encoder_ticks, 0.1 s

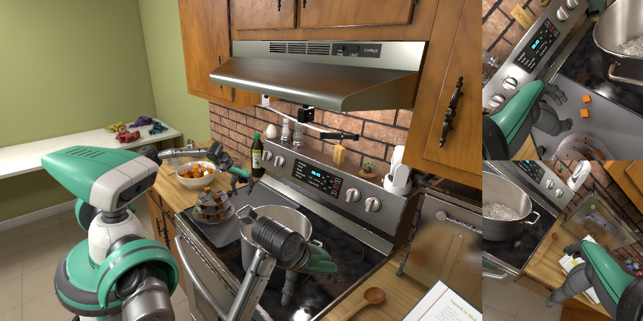R joints -48 80 109 105 95 -105 6, 329 -497 284, 0 0 -100, 100 0 0, 96, tips 15 -12 123, 21 106 124, 4 106 125, -13 107 122, -28 104 102. L joints 113 42 -88 98 82 -70 36, 563 79 153, -1 0 -100, -91 41 1, 37, tips 15 -21 124, 24 -73 126, 6 -72 125, -10 -40 65, -21 -39 60. Torso joints 231. Base. Camera -17 -777 784, 51 75 -42, 82 -57 -3
1497,2956,3292,3244,3127,851,2112,96,15,-12,123,21,106,124,4,106,125,-13,107,122,-28,104,102,3334,2520,1045,3164,2984,1255,2455,37,15,-21,124,24,-73,126,6,-72,125,-10,-40,65,-21,-39,60,231,0,0,2048

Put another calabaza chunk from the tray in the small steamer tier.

1497,2957,3292,3243,3127,850,2113,96,15,-12,123,21,106,124,4,106,125,-13,107,122,-28,104,102,3289,2444,1039,3084,2989,1320,2368,36,14,-21,124,24,-73,126,6,-72,125,-10,-40,66,-21,-39,60,231,0,0,2048
